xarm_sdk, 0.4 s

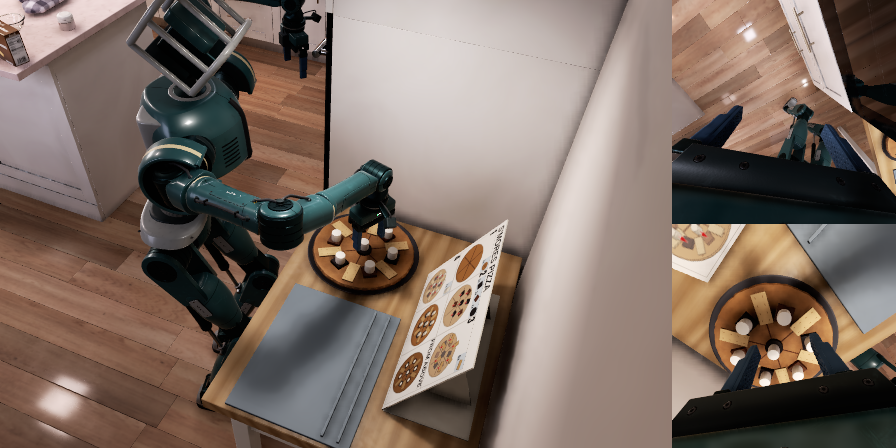R 488 -155 128, -1 1 -100, -74 -68 0, 69. L 221 443 265, 1 0 -100, 52 -85 0, 110. Base. Camera 459 -1181 1176, -4 71 -70, 100 8 3
right.set_servo_cartesian([488.0, -155.5, 128.2, 179.9, 0.7, -47.5])
right.set_gripper_position(536)
left.set_servo_cartesian([220.7, 443.3, 264.8, 180.0, -0.4, 31.6])
left.set_gripper_position(850)
base.move(0.0, 0.0, 0.0)

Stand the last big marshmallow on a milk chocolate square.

right.set_servo_cartesian([448.0, -79.2, 175.5, 179.9, 0.7, -47.5])
right.set_gripper_position(849)
left.set_servo_cartesian([220.5, 443.7, 264.4, 179.9, -0.4, 31.6])
base.move(-0.1, -0.2, 0.0)
